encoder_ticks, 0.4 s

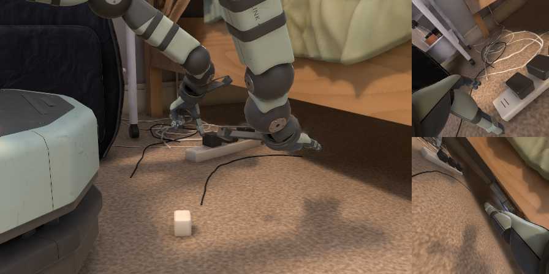R joints 103 11 11 86 -19 23 -43, 601 -121 93, 22 11 -97, 85 46 25, 23, tips 46 87 62, 22 118 85, 4 129 86, -15 122 82. L joints 89 -8 0 42 52 -37 79, 608 301 89, 20 5 -98, 22 -98 -1, 81, tips 13 11 103, 20 -88 105, 5 -89 105, -9 -34 56. Torso joints 26. Camera 69 -744 375, 47 84 -25, 87 -49 0
3221,2176,2177,3024,1829,2306,1561,23,46,87,62,22,118,85,4,129,86,-15,122,82,3057,1951,2046,2528,2638,1626,2948,81,13,11,103,20,-88,105,5,-89,105,-9,-34,56,26

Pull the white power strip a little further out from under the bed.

3221,2176,2177,3024,1829,2306,1561,23,46,88,62,23,120,82,4,128,87,-15,122,82,2870,1944,1808,2254,2490,1420,3056,68,13,1,104,20,-82,105,5,-81,105,-9,-34,56,26
